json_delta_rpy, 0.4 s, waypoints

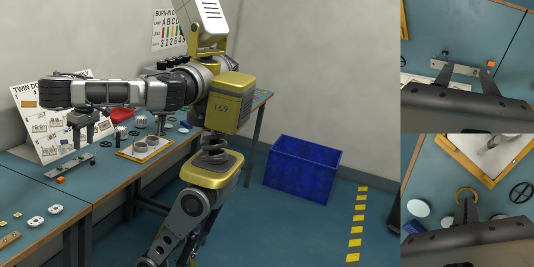R 345 -312 30, 0 0 -100, 64 77 0, 4. L 380 186 122, 1 0 -100, 2 100 0, 54. Base. Camera -421 1150 713, 33 -86 -38, -90 -41 13

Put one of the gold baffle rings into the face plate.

{"right": {"position": {"x": -0.9, "y": -1.8, "z": -14.9}, "grip": 0.06}, "left": {"position": {"x": 0.3, "y": 0.0, "z": -0.1}}, "base": {"forward": -0.1, "left": 0.0, "turn_left": 0.0}}
